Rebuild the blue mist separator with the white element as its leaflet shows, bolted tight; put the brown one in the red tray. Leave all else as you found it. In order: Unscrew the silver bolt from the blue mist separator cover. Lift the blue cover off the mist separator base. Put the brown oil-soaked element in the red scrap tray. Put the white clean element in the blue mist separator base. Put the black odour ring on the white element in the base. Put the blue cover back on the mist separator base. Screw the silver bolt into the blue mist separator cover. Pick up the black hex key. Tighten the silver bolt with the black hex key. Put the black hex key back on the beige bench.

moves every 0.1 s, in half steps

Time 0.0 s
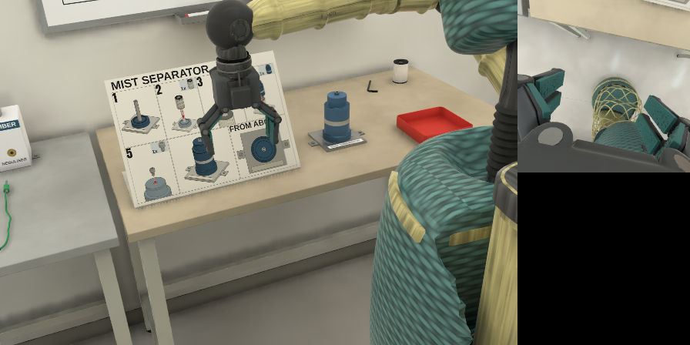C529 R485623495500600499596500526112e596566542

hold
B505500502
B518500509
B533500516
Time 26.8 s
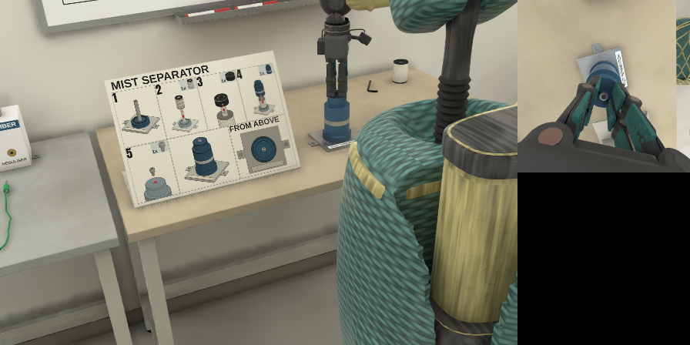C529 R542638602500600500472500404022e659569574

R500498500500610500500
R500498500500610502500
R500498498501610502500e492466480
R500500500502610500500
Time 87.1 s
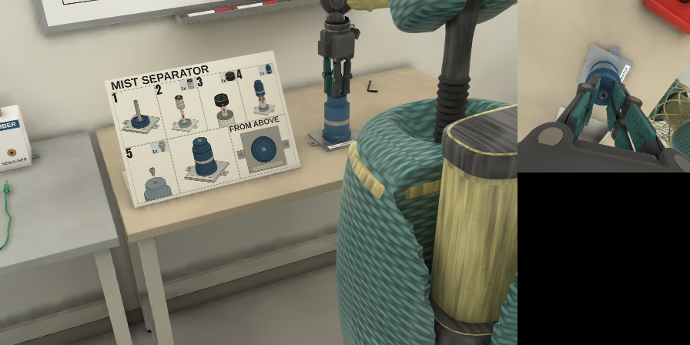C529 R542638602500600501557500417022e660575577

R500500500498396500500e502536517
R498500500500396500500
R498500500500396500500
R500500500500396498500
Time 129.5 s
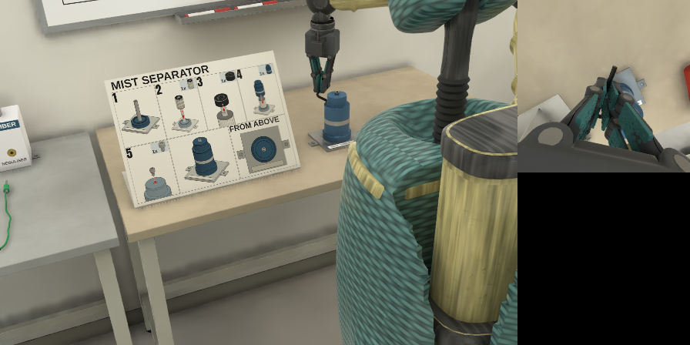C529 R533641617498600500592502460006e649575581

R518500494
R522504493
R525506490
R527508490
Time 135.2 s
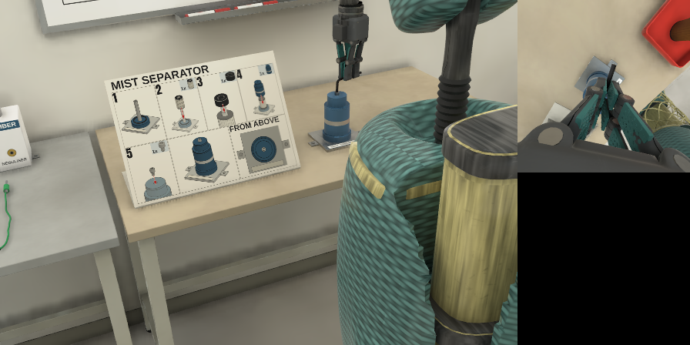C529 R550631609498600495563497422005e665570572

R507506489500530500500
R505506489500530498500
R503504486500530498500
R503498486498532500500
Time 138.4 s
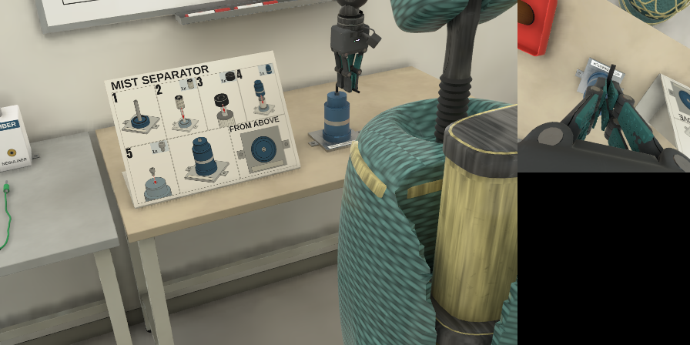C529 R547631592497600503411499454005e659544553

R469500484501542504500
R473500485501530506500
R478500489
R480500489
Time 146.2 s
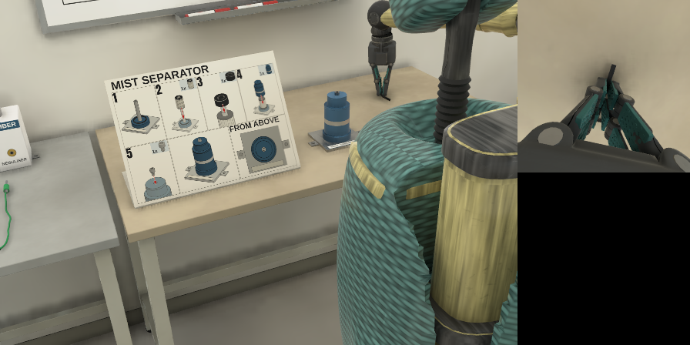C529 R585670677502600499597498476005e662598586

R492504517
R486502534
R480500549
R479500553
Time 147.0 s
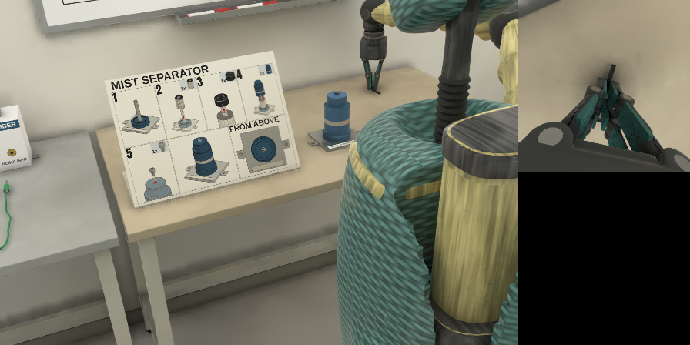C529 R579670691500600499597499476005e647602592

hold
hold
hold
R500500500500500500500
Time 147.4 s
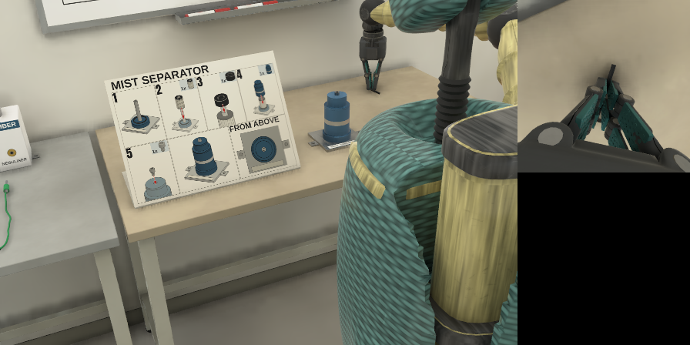C529 R579670691501600499597499476005e646602592

hold
hold
hold
R499500498500500500518
hold
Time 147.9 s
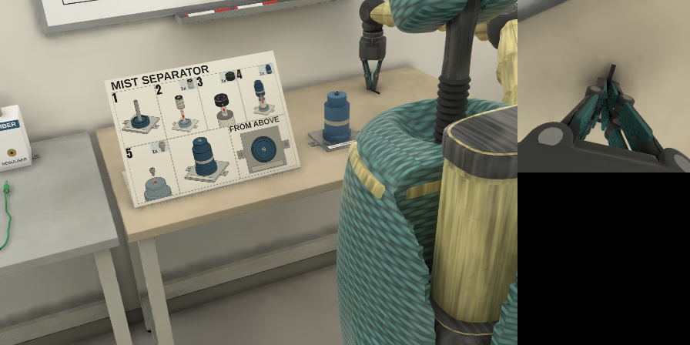C529 R579670691500600499597499476009e646602592

R500500500
R500498500
hold
R499496498
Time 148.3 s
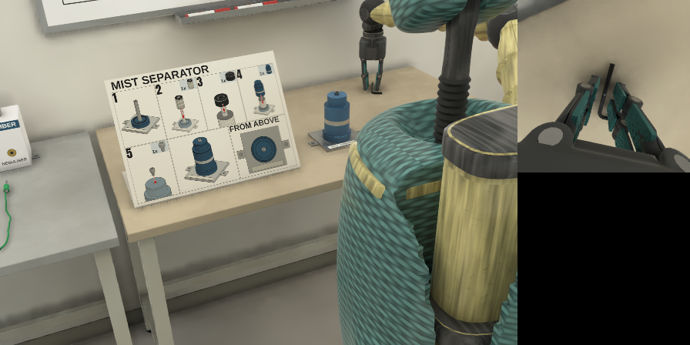C529 R579670691500600499597499476024e646602592

R499492496502500500500
R503478486
R508464475
R514452460
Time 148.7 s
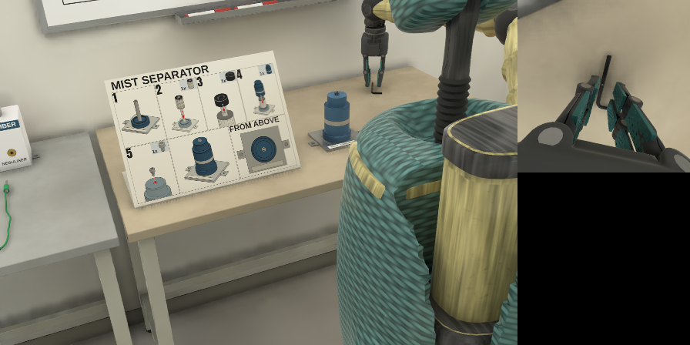C529 R580665688500600500597500476024e650600590

R518446449500500500540
R524440442500500500540
R525438436500500502540
R524438432498500501540
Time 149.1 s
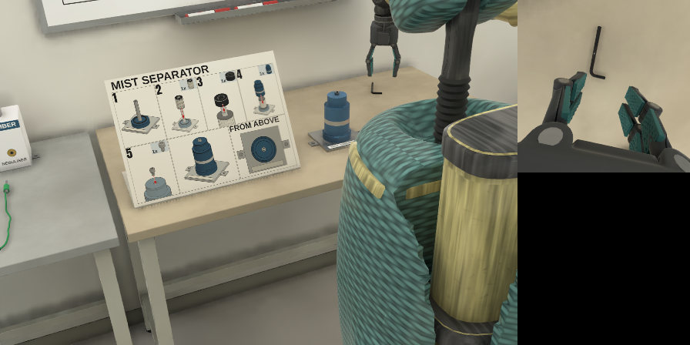C529 R585653675500600501597501476072e663592584

R524438432498500500527
R520446443
R516460457
R508478475
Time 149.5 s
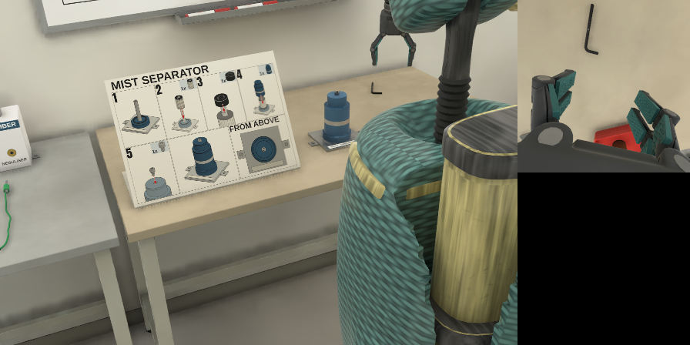C529 R590642664500600501597500476089e673588577

R502492490
R499498498
hold
hold
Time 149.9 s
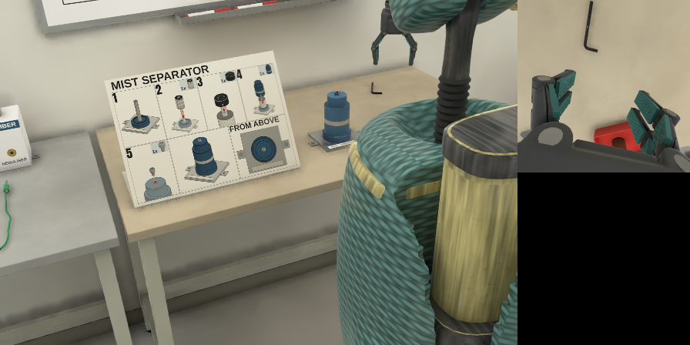C529 R590642664500600500597500476090e674587577

hold
hold
hold
hold
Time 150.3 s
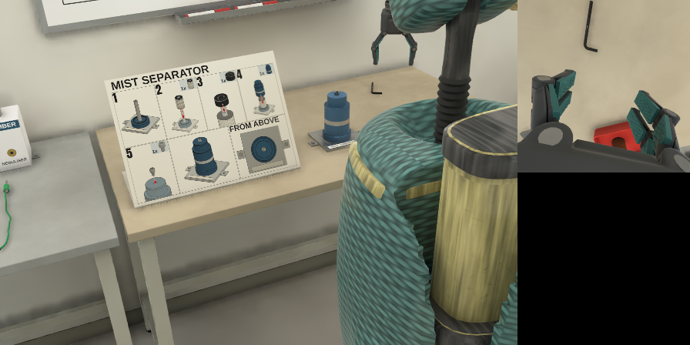C529 R590642664500600500597500476090e674587577

hold
hold
hold
hold
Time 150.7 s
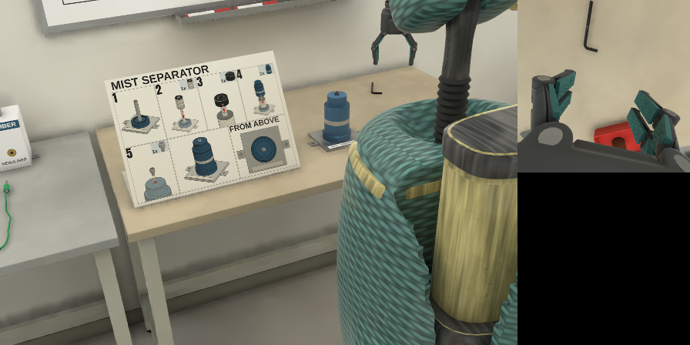C529 R590642664500600500597500476090e674587577

done
